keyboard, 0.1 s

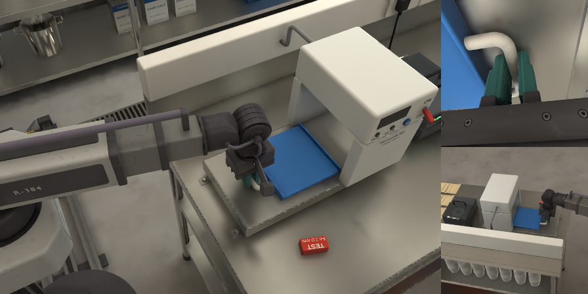R 65 768 541, 3 100 3, -89 4 -46, 12. Camera 838, 0 77 63, 100 0 0

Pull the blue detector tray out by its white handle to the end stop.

> a18 s9 x12
